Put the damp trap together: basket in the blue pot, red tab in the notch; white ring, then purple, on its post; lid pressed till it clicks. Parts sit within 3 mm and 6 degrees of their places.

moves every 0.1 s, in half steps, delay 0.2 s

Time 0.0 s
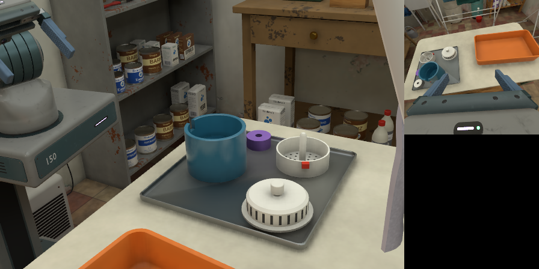C527 R431558429562567458441503419110e361487528

hold
R517506505500498500500
R542516511501494501500
R567526521502486504500
R588534529503476508500
R598538532506468511500
R601540532506466511491
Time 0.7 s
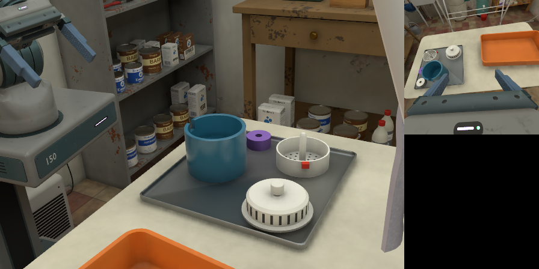C527 R442563433563569464448503415110e362485523

R599540534502466510500
R601538535500464508489
R601538535500464506500
R599538534502466504490
R598538532500466503500
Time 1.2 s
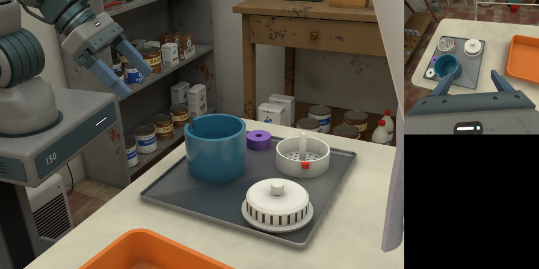C527 R470573441564576487478502403091e380479503

R598538532499466504490
R598538532499466504500
R596538531499466501490
R596538531499466501500
R596538531497466503490
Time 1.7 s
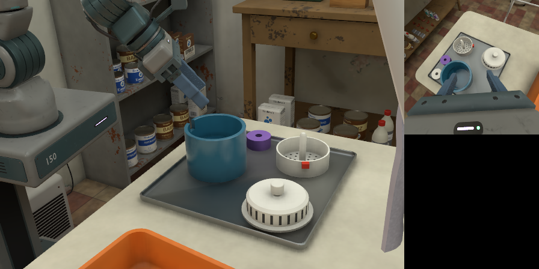C527 R496584450561579507510502400061e407481492

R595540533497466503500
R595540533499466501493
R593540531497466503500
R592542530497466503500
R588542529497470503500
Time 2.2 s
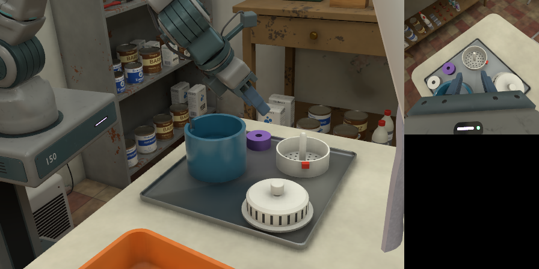C527 R523595458554581525541501409044e433492484

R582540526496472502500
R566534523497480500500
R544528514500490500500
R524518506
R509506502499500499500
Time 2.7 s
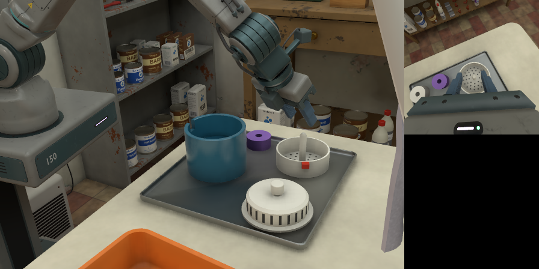C527 R544606465544583535562500422044e454508481

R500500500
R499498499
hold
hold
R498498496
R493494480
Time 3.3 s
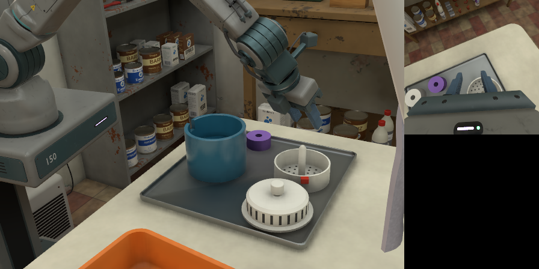C527 R546608465544583535563500422044e456511481

R487488461
R483486444
R482490440
R485502454
R490512472
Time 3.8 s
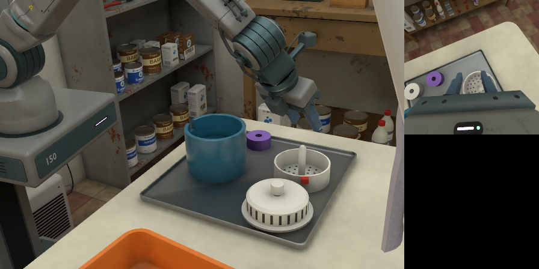C527 R544605458544583535563500422044e455511478

R495510487
R500504497
hold
hold
hold
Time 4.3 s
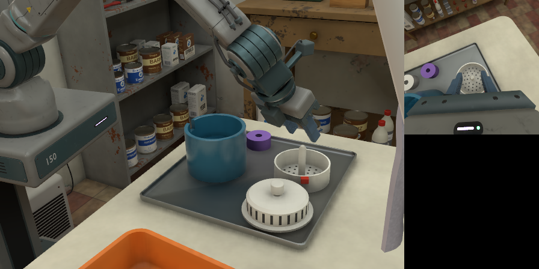C527 R541607450544583535563500422044e455512474

R500518500
R500540503501500501493
R501554501
R500556500500500500482
R500546500e517522496
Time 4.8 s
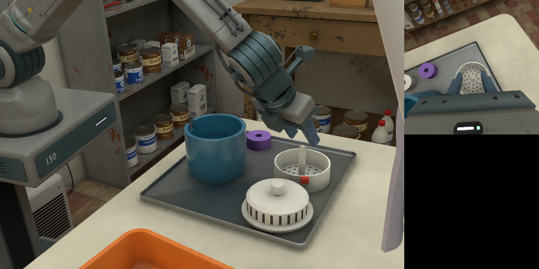C527 R542611451544583536563500422044e456514473

R500532500
R499516501
hold
hold
R500500500499500501474
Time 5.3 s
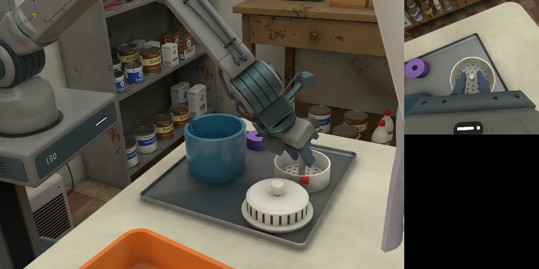C527 R542621451544583536563501422026e460519471

hold
hold
hold
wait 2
R500472500
R500444500500502500500
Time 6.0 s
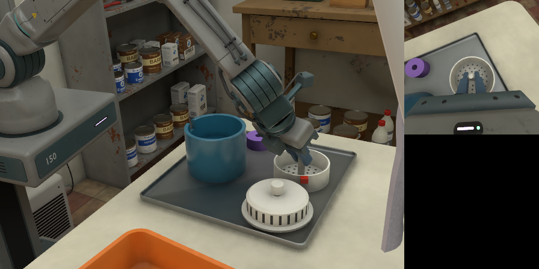C527 R541622451543583535563501422013e460519471

R500434500501512499500
R500444500501526499500
R500456500501534496500
R496466502501536496500
R494472500503538494500
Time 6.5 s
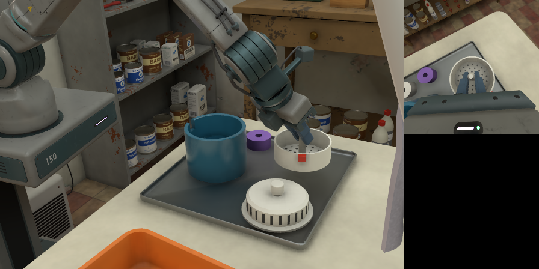C527 R542608451548582530552501414013e455512476

R493472502503538494500
R490474505503536494500
R487476505501536493500
R487478505502536491500
R486478506502536491500
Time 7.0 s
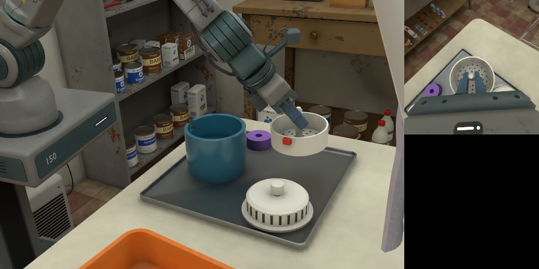C527 R540601452560579512519500402013e447502483

R485480508500538492500
R482480508498538493500
R479482508498538496500
R479486508500536497500
R478488509500536500500
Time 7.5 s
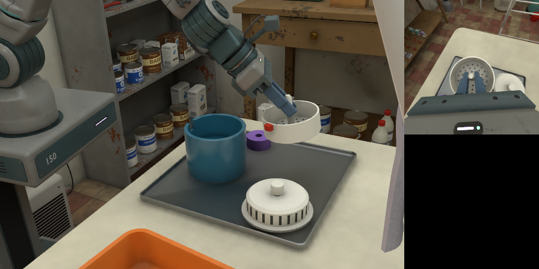C527 R535595453566574489483500401013e438494488

R476488511500538500500e490490556
R474490511501538501500e489492544
R475490512503538503500e487492518
R473494508503538506500e486492503
R474494511503536506500
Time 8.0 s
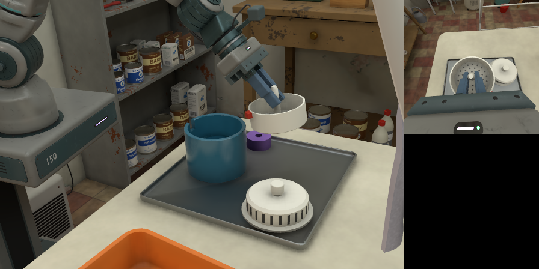C527 R529592456558575467450500413013e434490499

R474494514506536505500
R471494514506538505500
R472496513506538505500
R474498514506536505500
R472498515507536504500
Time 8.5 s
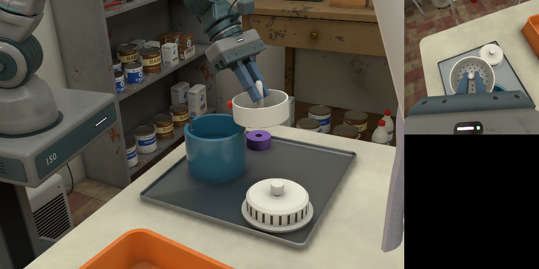C527 R521591460539579453423500437013e431489500

R472498515506536503500
R474498514504536501500
R474498514501532501500
R477498514501524501500
R479498511500516500500
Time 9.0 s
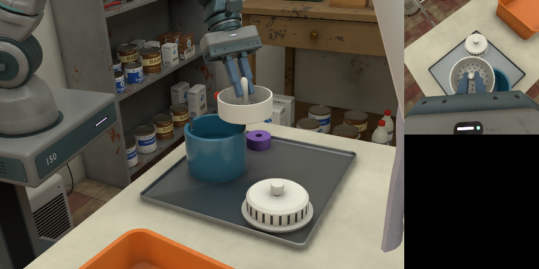C527 R514590464520583447406501466013e432489503

R488500508500508500500
hold
hold
hold
hold
hold
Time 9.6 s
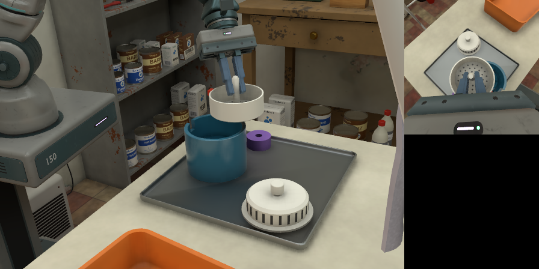C527 R510590466514583445403500476013e432489505

hold
R476500494
R451502491
R444510490
R453520492501500501500
R471526496
R487528496
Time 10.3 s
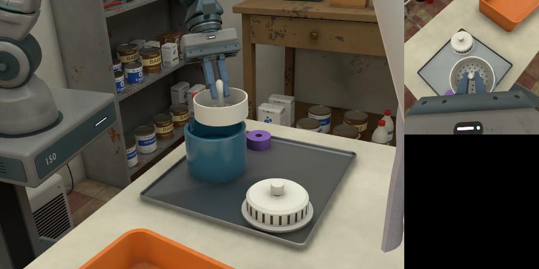C527 R501592464514583446403500476013e427487504

R497530500
R500530500
R500532500
R500536500
R500534500
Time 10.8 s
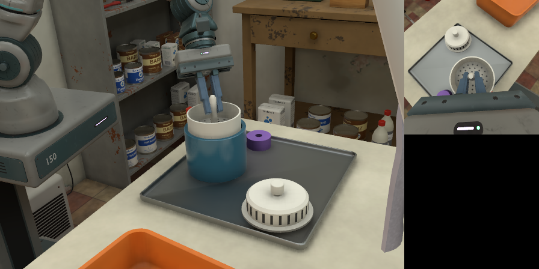C527 R498600464514583446403500476013e429488504

R500532500
R500528500
R499524499
R499514499
hold
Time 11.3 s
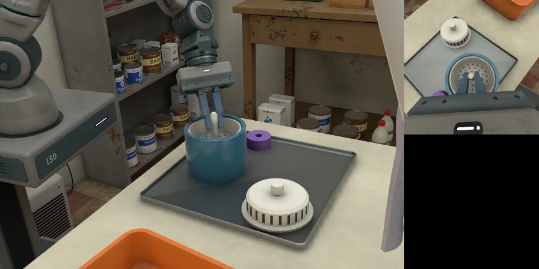C527 R498609464513583446403500476013e436491506

hold
R500500500500500500500
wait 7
R500500500500500500517
hold
hold
hold
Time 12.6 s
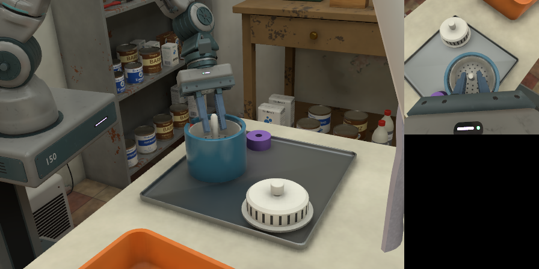C527 R498609464513583446403500476030e437492506

R500494500
R500472500
R500448503501496499500
R501426514503484500500
R507420534506474503514
R513450563507468504500
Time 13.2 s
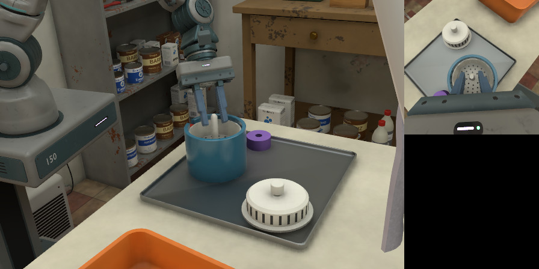C527 R498603464514583446403500475030e432489505

R518494587507466504514
R518534593507466504500
R517558586507466504508
R515566573507468504500
R511564559506474503500
